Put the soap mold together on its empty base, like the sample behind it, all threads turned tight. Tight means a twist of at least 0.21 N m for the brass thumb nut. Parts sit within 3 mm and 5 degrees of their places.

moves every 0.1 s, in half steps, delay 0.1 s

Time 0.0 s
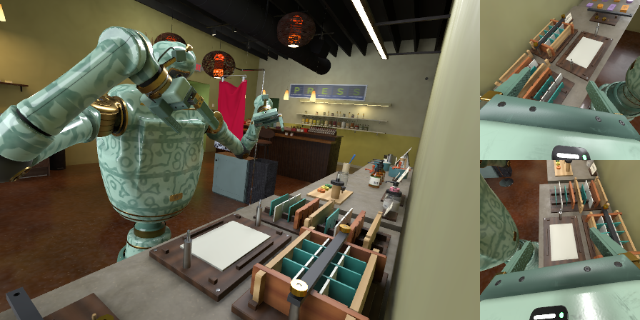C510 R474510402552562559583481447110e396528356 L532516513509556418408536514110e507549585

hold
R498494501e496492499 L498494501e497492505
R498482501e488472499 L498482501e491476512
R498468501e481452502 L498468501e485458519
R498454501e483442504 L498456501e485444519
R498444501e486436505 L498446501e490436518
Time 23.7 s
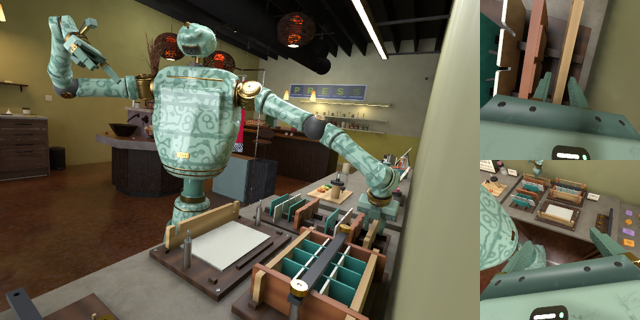C510 R393480455575562477485481403110e319490515 L624588448521593529581500441034e572505484

L500500500
L500488500
L500466500
L498438501
L494414501
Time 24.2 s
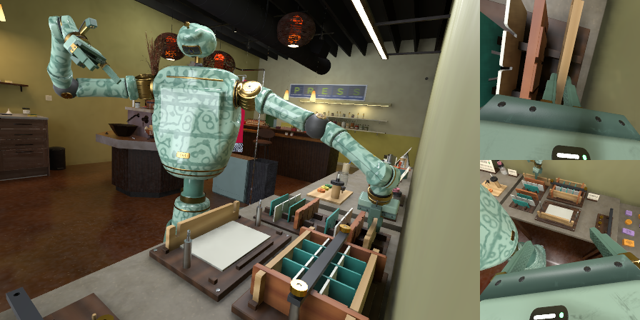C510 R393480454575562477485481403110e319490515 L624585448521593529581500441014e574503485

L481402495
L462400487
L440414478
L420432471
L407454468
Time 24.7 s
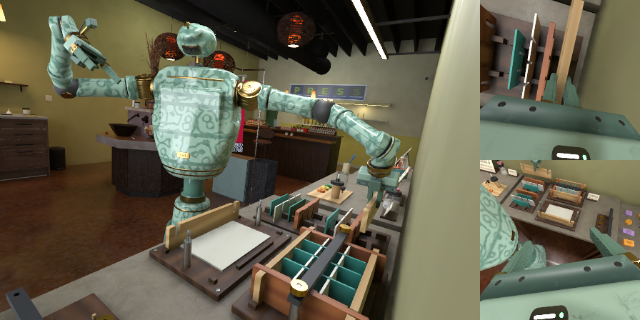C510 R393480455575562477485481403110e319490515 L617562445522593529581500441014e582488494

L398474464
L394490463
L392502460e485514470
L392508460
L394512463
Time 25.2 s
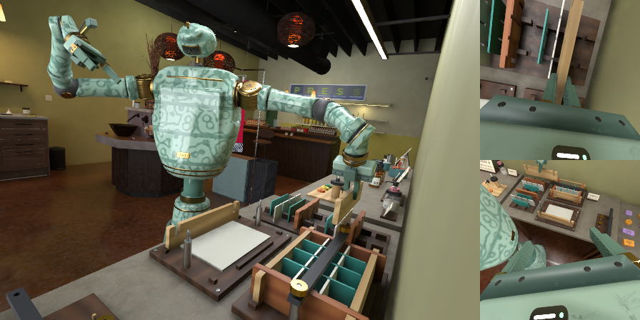C510 R393480455575562477485481403110e319490515 L588556435521593529581500441014e579490489

L393518465
L396520463
L396522463
L398522464
L397524466
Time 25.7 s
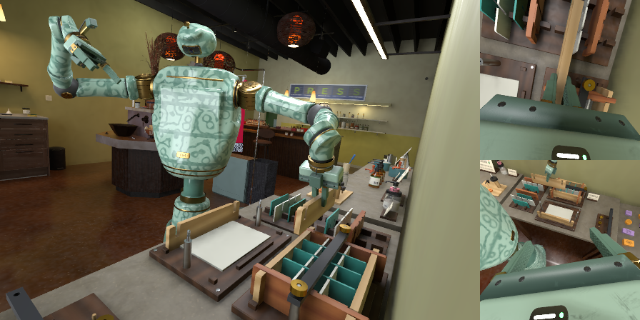C510 R393480455575562477485481403110e319490515 L561562425521593530581501441014e570498476

L397526466
L398528464
L398528464
L403530467
L406534470498500500500
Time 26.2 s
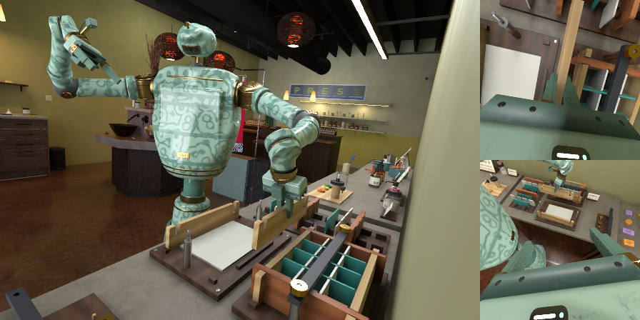C510 R393480455575562477485481403110e319490515 L537568417521593530581501441014e556504464

L422536474
L441538480
L466534488
L484526496
L498514500
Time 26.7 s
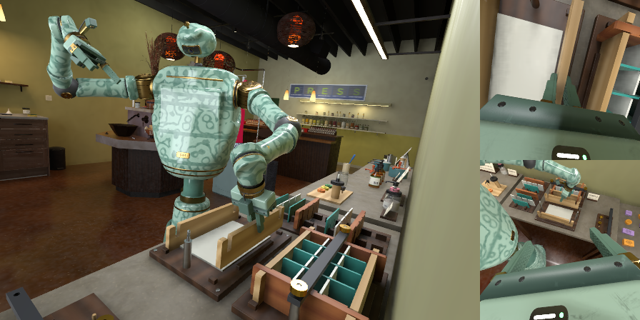C510 R393480454575562477485481403110e319490515 L518579410521593530581501441014e539511456

hold
hold
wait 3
L501498502
hold
hold
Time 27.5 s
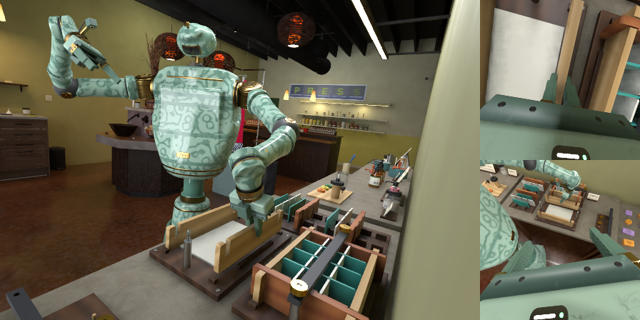C510 R393480455575562477485481403110e319490515 L518580411521593530581501441014e539511457

L500498502
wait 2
L500504502500502500500
L498510501
L498514501
L498516500
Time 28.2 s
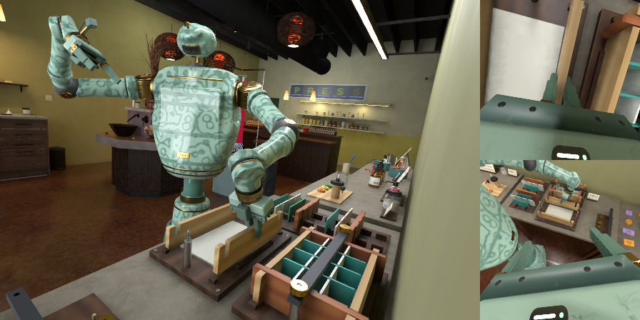C510 R393480455575562477485481403110e319490515 L518582411521593529580501440014e538512457

L500516500
L500514502
L500510500
L500508500
hold
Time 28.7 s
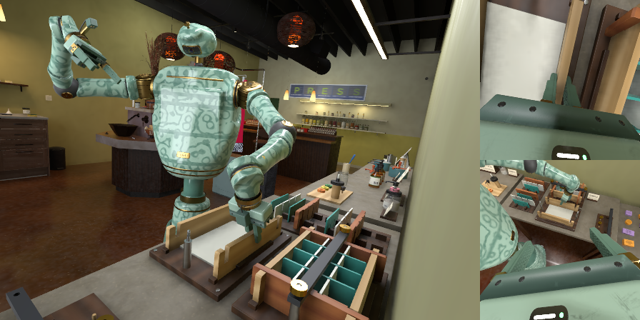C510 R393480454575562477485481403110e319490515 L518585411522593530581501441014e536514457

L500502502498500500500
hold
hold
L500502502500500502524
hold
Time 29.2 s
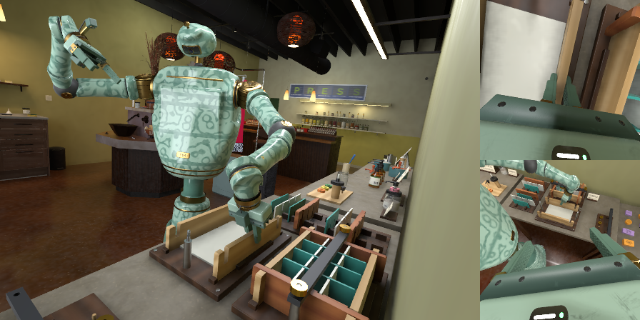C510 R393480455575562477485481403110e319490515 L518585411522593530581500441015e536514457

hold
hold
L500494500
L502472500
L506446501
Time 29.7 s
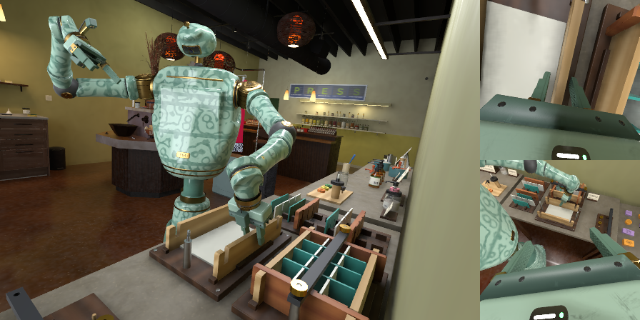C510 R393480455575562477485481403110e319490515 L518585411521593530581500441038e537514457

L524438512502500499500
L546442523
L574456536505500497500
L592472544507500496500
L601486550510498494500
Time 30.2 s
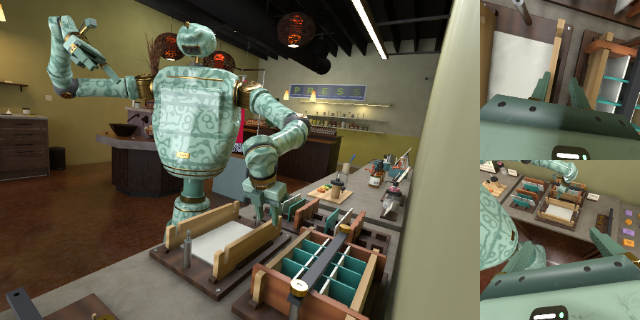C510 R393480455575562477485481403110e319490515 L529571416523592531580500440038e549507460

L605496551508498494500
L605502551507500496500
L604506549507500496500
L602506548507500496500
L602508548507500496500
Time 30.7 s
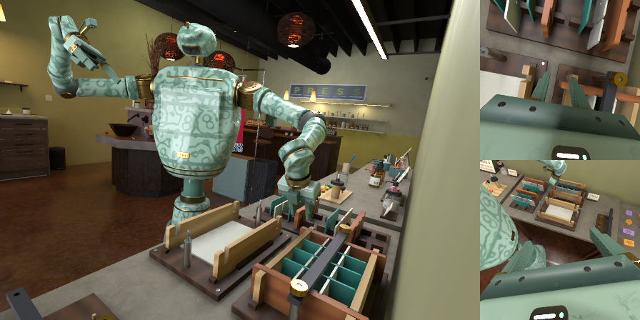C510 R393480455575562477485481403110e319490515 L556572429527589537581500441038e565502472

L603506551507500496500
L604506549508500494500
L602502548508500494500
L602500548505500495500
L604500549505500495500
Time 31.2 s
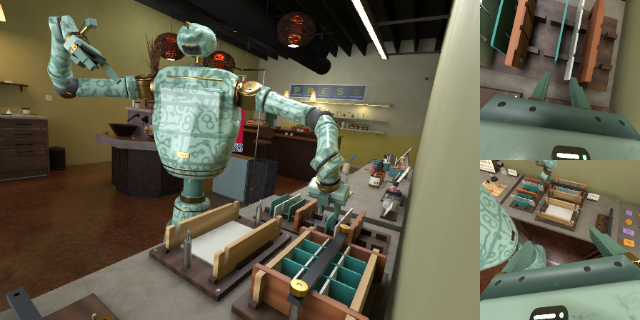C510 R393480455575562477485481403110e319490515 L585573443531585543580500441038e576497485

L603500551507500496500
L598498548508500494500
L590498544505500495500
L574502536503500497500
L557504528
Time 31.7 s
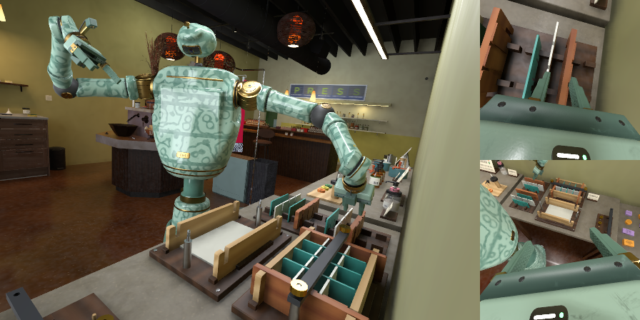C510 R393480455575562477485481403110e319490515 L608573454534581547581500441038e579495491

L533508516500500498500
L517508508
L506506501
hold
hold
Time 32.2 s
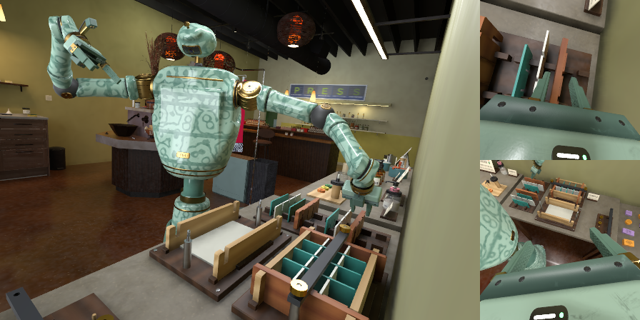C510 R393480455575562477485481403110e319490515 L615575457535581547581500441038e580495492

hold
hold
hold
L498500500
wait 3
L500518500
L500536498
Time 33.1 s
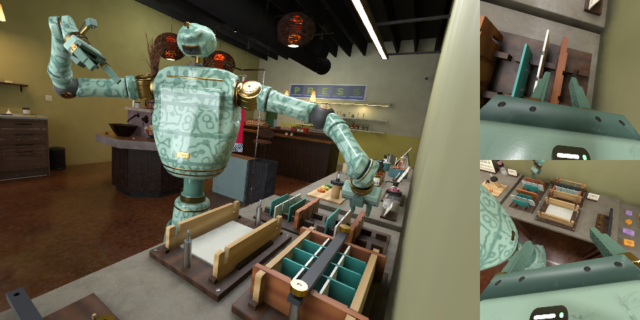C510 R393480455575562477485481403110e319490515 L614576456535581547581500441038e579495491

L500546500
L498546500
L498536500
L500524500
L502510500
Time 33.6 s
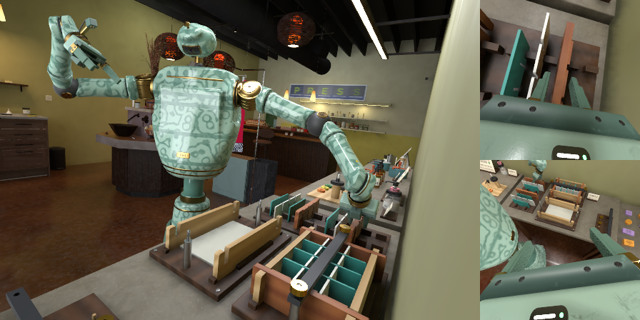C510 R393480455575562477485481403110e319490515 L614586456535581548581500441038e576502488

L500504500
hold
hold
L500498502500500500462
hold
hold
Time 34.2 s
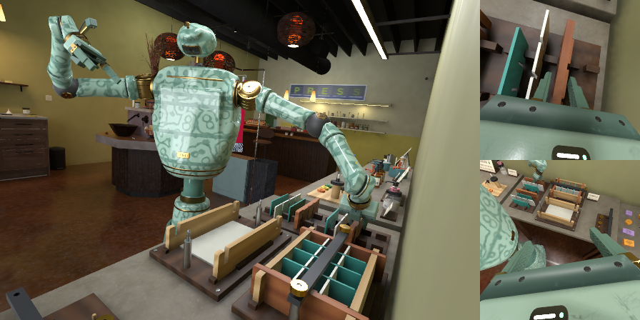C510 R393480455575562477485481403110e319490515 L614587456535581547581500441017e575503488

L500500500
L500496500
L500478500
L498454500
L487430501500502500500
L473418500500506500500
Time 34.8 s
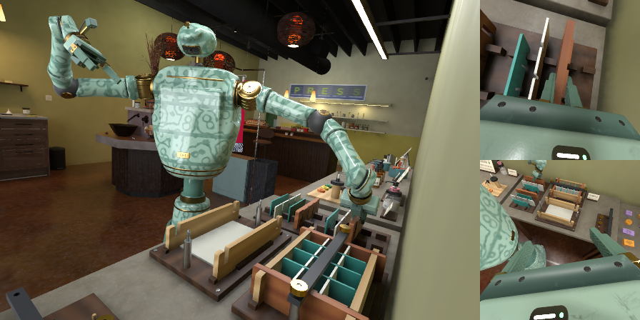C510 R393480455575562477485481403110e319490515 L613579456535581547580500440018e579497491

L457422498500518500500
L446436495500530502500
L440450494501536502500
L436458493501536502500
L432466492499536504500
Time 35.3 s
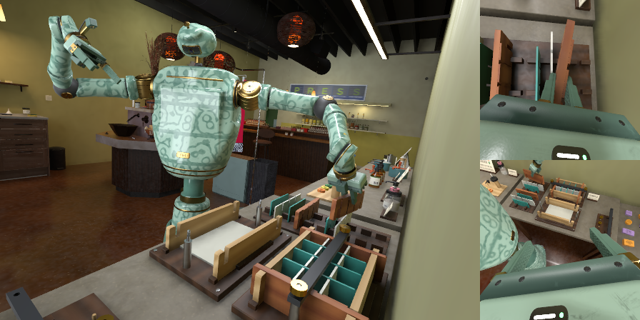C510 R393480455575562477485481403110e319490515 L601564455545581538565499424018e583486498

L430470492499538504500
L428476491500538502500
L426480493500538502500
L426484493499536504500
L424486492499538504500
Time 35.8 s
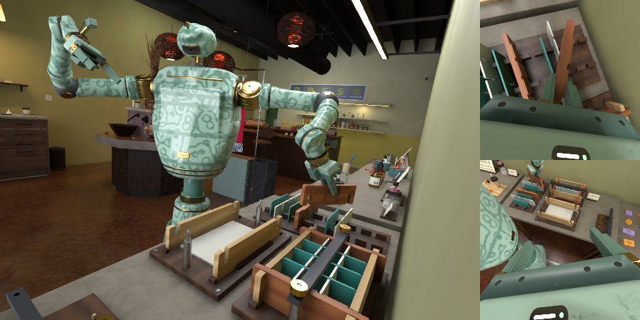C510 R393480455575562477485481403110e319490515 L581557453553583518533499405018e584482500

L424490492499538504500
L422492492501538502500
L422494492501538502500
L422496490500536502500
L422500492499536504500
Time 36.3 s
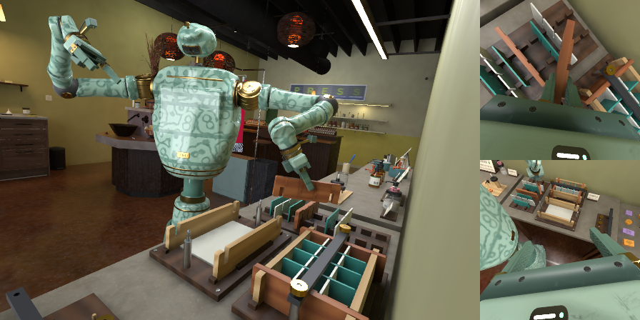C510 R393480455575562477485481403110e319490515 L563555451555584501502500400018e583485498

L422502492501538504500
L421502494501538502500
L421504494500538502500
L421508494500538502500e476534463
L421510494501536502500e472536463
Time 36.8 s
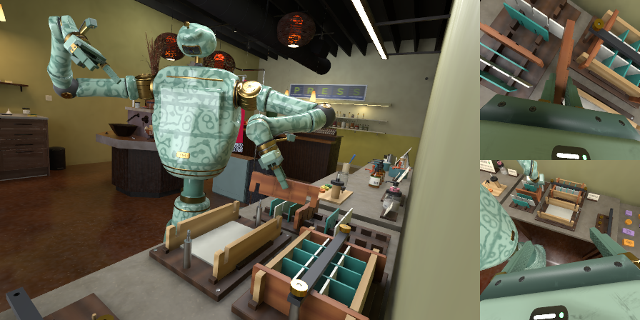C510 R393480455575562477485481403110e319490515 L542556449550585482468499405018e579495490

L424512492501536502500
L428516493501534504500
L437520496501526502500
L449520498500518502500
L469520499
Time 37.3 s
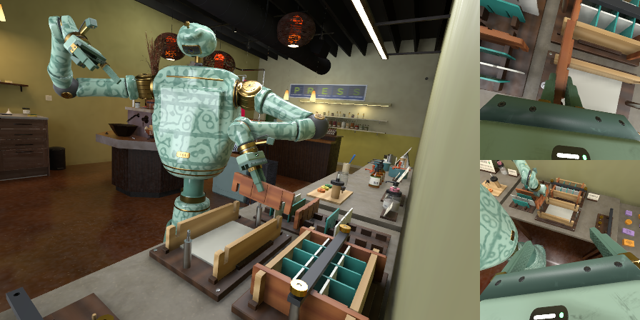C510 R393480455575562477485481403110e319490515 L523561447542586470442499419018e570506481

L487516501
L498510501502500500500
hold
L500498500500500500500
hold
L501500502
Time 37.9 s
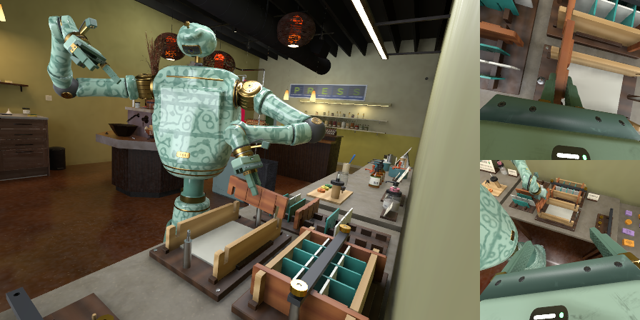C510 R393480455575562477485481403110e319490515 L521564447541586469441499419018e569508480

L501508502
L501518502498500500500
L501524502
L501524502
L502516499
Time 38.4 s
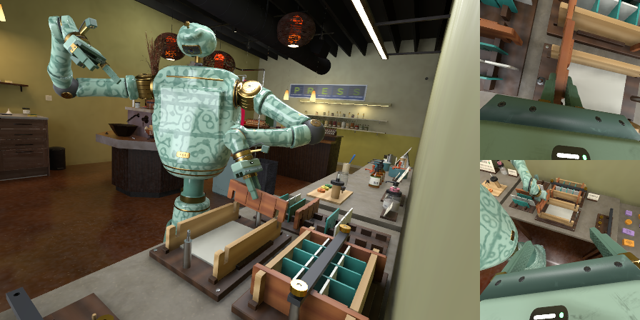C510 R393480455575562477485481403110e319490515 L521568447541585468441499419018e568510481

L503508497
L503504497499500498500
L502504500
L500506502496500493500
L497510503492500490500
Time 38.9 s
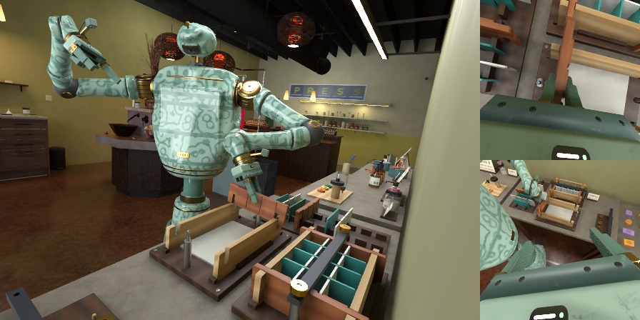C510 R393480455575562477485481403110e319490515 L522570446542585468441499419018e568511482

L495522505492500490500
L495530505494500492500
L497540503497500495500
L500542502
L500540502
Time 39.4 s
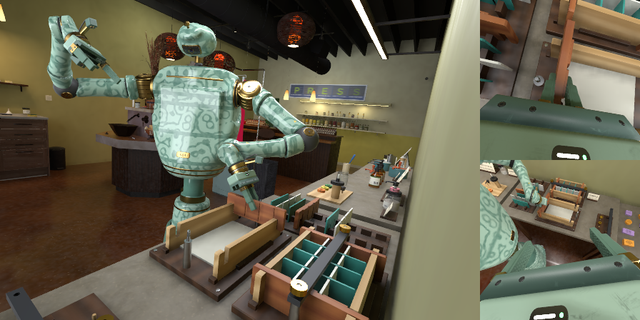C510 R393480455575562477485481403110e319490515 L521578447548580464441499419018e564517481

L500534502
L500524502
L500516502
hold
hold
